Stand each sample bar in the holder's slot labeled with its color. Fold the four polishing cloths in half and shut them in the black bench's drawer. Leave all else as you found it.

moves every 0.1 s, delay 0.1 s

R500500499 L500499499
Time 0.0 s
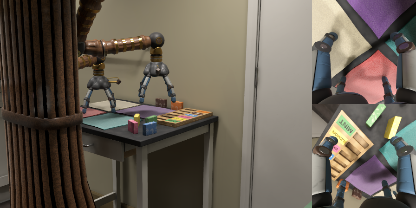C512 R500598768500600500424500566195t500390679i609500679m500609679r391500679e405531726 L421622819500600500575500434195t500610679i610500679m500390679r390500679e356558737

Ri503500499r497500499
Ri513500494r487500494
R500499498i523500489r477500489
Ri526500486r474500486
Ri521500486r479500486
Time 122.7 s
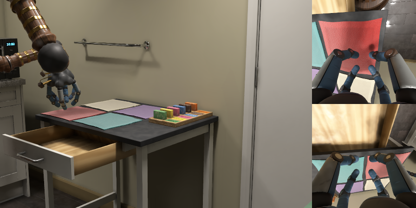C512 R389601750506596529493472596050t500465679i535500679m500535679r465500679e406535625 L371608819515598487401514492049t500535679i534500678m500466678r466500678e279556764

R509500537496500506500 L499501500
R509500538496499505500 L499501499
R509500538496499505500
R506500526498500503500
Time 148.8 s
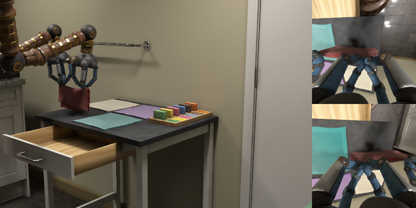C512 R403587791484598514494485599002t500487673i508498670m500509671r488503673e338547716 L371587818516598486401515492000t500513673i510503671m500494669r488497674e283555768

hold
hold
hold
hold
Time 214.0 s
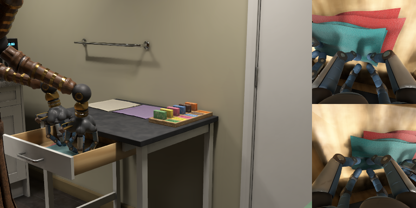C512 R414647703492597522493477597037t500471678i527500678m500527677r473500677e331524685 L389647736523597495403523494036t500529678i527500678m500472678r472500678e276545758

Ri502500501r499500501 Lt500506501m500499500r499500500
Rt500501500
Ri499500500 Lt500501501
Lt500499500
hold
Lt500498500
Lt500498500
Lt500498500
Lt500498500
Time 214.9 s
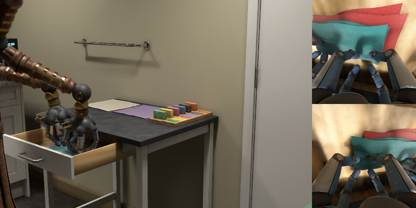C512 R414646703492597522493477597042t500469679i531500679m500531678r469500679e331524685 L388646736523597495403523494044t500532680i531500679m500469679r469500679e275545757

R500496499 L500496498
R499490498 L499490498t500498499r501499500
R498483497 L498482497t500499499
R497477496 L497475495
R498473496499500501500e492488507 L496472494
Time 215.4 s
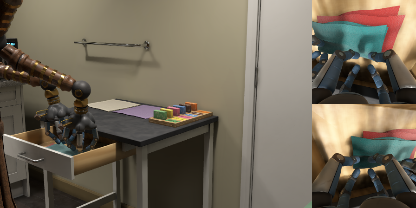C512 R414642702492597522493477597042t500469679i531500679m500531678r469500679e329522685 L388642735523597495403523494041t500530679i531500679m500469679r470500679e274544759

R499472498e495488510 L496472493498500501500r499501500
R501472500498500502500 L496472493497500503500
R502472502496500503500 L496472493497500504500e499498502
R503472501496500504500 L496472493496500504500e499498501
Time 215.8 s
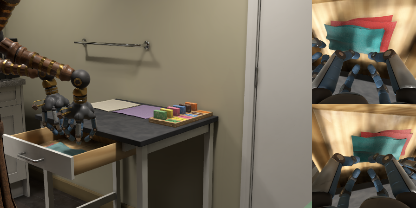C512 R413630702491597521493479597042t500469679i531500679m500531678r469500679e326517689 L386630733522597493403521493042t500530679i531500679m500469679r469500679e272543761

R503472501497500504500 L495472493496500503500e499498503
R502476501497500503500 L496476494497500503500e500499503
R501482501497500503500 L497482495498500502500e501500501
R501489500 L498489496498500502500
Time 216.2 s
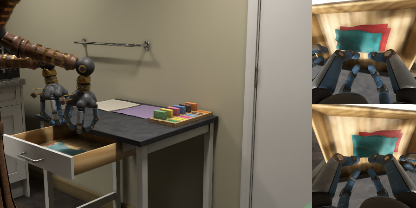C512 R414618703486598515494484599042t500469679i531500679m500531678r469500679e327513693 L384618730517598488402516492042t500530679i531500679m500469679r469500679e271542762

L499495498499500501500
R500499499
hold
Rr499500500 Lt500501500
R502498500t500494500i506500500m500506501r494500500 L502498501t500507500i506500500m500494500r494500500
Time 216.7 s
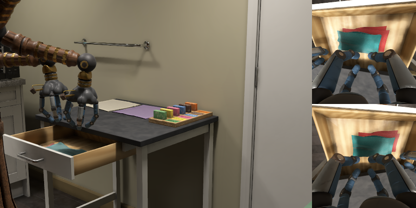C512 R414615703484598514495485599042t500469679i531500679m500531678r469500679e327513694 L383615730516598486401515492042t500530679i531500679m500469679r469500679e271542762

R505496503t500489500i512500500m500512501r488500500 L505496504t500512500i512500500m500488500r488500500
R508493507t500484500i516500500m500516500r484500500 L508493507t500516500i516500500m500484500r484500500
R510491511t500483500i518500500m500518500r482500500 L510491509t500517500i518500500m500482500r482500500
R512489513t500483500i518500500m500518500r482500500 L512488512t500517500i518500500m500482500r482500500
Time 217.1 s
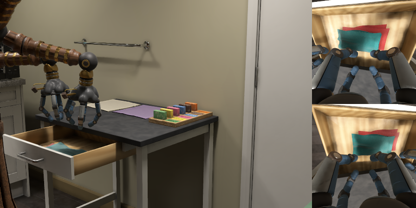C512 R416614705484598514495485599064t500458679i541500679m500541679r459500679e328513696 L385614732515598486401514492064t500543679i541500679m500459679r459500679e273542763

R515487516t500488500i513500500m500513500r487500500 L515486516i513500500m500487500
R517484519 L518484519
R520482521 L520482522e517504500
R522480524 L522480523e520504500
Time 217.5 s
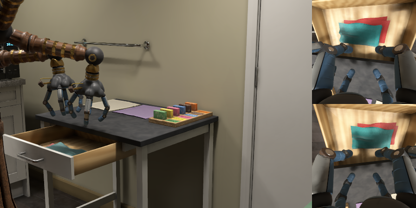C512 R422608712484598513495486599098t500441679i559500679m500559679r441500679e333513700 L391608739515598486401514492098t500559679i559500679m500441679r441500679e278543764

R524479526 L524479525
R524480527e522495519 L525479526
R525480527e523494520 L526480526
R524480528e524493519 L526481526
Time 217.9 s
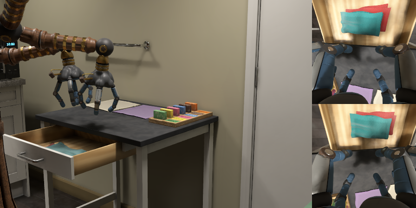C512 R432599724484598513495486599100t500440679i559500679m500559679r440500679e342511707 L402599750515598486401514492099t500559679i560500679m500440679r441500679e288544765

R524481528e524493518 L526481527
R524481529e525492518 L527481527
R524481529e526491518 L527481526
R525481529e526490518 L527481526
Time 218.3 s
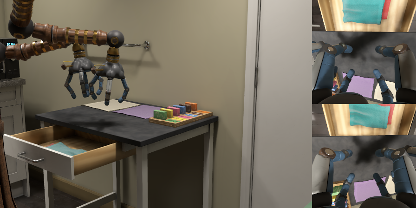C512 R443591737484598513495486599100t500440679i559500679m500559679r440500679e352508715 L413591763515598486401514492099t500559679i560500679m500440679r441500679e301540772

R525482528e527490517 L526481526
R524481528e527489516 L527481526
R524480528e527487516 L527480526
R525481528e528486515 L527480526
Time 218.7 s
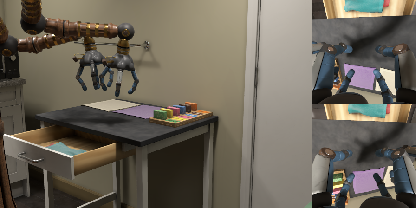C512 R454583750484598513495486599100t500440679i559500679m500559679r440500679e363503722 L425583775515598486401514492099t500559679i560500679m500440679r441500679e312532782

R525481528e529486514 L526481526
R524481528e530485513 L526481527
R524481528e530485512 L527481527
R524480529e531483512 L527480526
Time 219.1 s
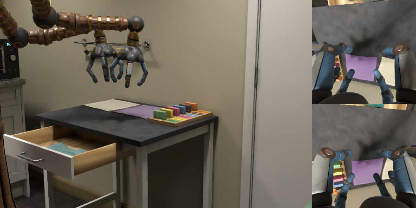C512 R465575763484598513495486599100t500440679i560500679m500559679r440500679e375497729 L437575787515598486401514492099t500559679i560500679m500440679r441500679e324522789

R524481528e532484510 L526480526
R524481528e534484509 L526480526
R525481528e535482508 L527481526
R525480528 L527481526
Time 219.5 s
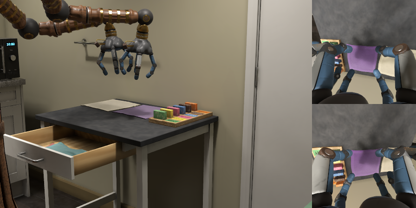C512 R476567777484598513495486599100t500440679i560500679m500559679r440500679e388490733 L449567800515598486401514492099t500559679i560500679m500440679r441500679e336511794

R524480527 L526480526
R523481526 L525481525
R522483525 L524482523
R520484523e538482500 L522483521
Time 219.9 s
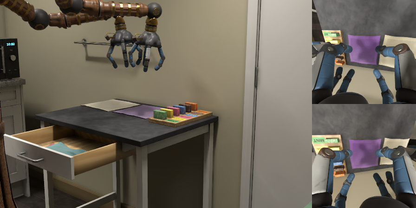C512 R487559789484598513494486599100t500440679i560500679m500559679r440500679e403482735 L461559812515598486401514492099t500559679i560500679m500440679r441500679e349499796

R518485520 L519485519
R515486517 L516487515
R512489514 L514489512
R509491511 L510491510
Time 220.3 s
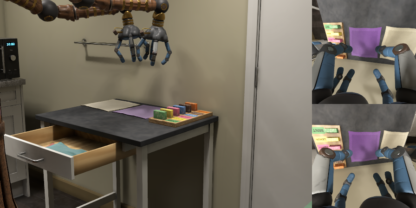C512 R495553799484598513495486599100t500440679i560500679m500559679r440500679e416475735 L470553821515598486401514492099t500559679i560500679m500440679r441500679e360489794

R507493508 L507493507
R504496504 L504495503
L501497500
hold
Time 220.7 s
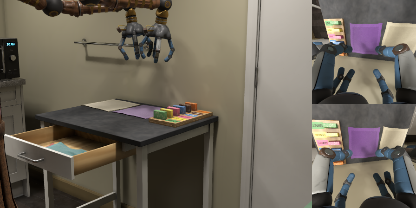C512 R499550804484598513495486599100t500440679i560500679m500559679r440500679e423473734 L474550825515598486401514492099t500559679i560500679m500440679r441500679e366483793

hold
hold
hold
hold
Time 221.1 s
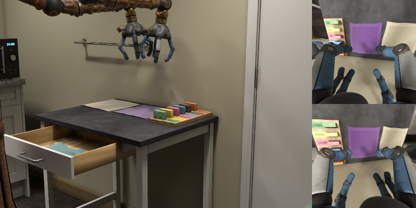C512 R498550804484598514495485599100t500440679i560500679m500559679r440500679e423473734 L474550825516598486401515492099t500559679i560500679m500440679r441500679e366483793

R499498498 L498499498
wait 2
R499499498
hold
L499500498
R499502498 L499502498
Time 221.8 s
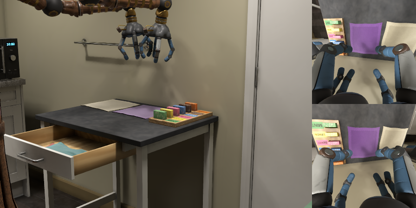C512 R498550804484598514495485599100t500440679i560500679m500559679r440500679e423473734 L474550825516598486401515492099t500559679i560500679m500440679r441500679e366483793

R499506498e510505497 L499506498e507499497
R499511498e510511497 L499511498e507505498
R499515498e510516497 L499515499e507512497
R500519498e510519497 L499518499e508516496
